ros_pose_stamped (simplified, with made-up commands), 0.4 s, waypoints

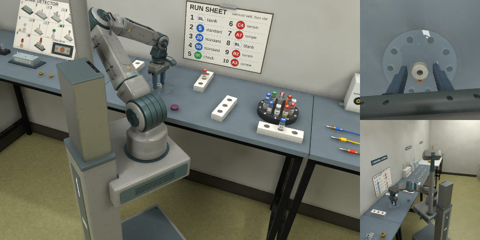R 352 393 870, 0 0 -100, -93 -36 0, 48. Base. Camera -390 -806 1651, 49 66 -57, 82 -56 5
pose: {position: {x: 0.3516, y: 0.3934, z: 0.8697}, orientation: {x: 0.825, y: -0.565, z: 0.002, w: 0.001}}
gripper: {position: 0.0476}
base: {forward: 0.0000, left: 0.0000, turn_left: 0.000}

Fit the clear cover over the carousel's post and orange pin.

pose: {position: {x: 0.3517, y: 0.3938, z: 0.8692}, orientation: {x: 0.826, y: -0.564, z: 0.002, w: 0.001}}
gripper: {position: 0.0026}
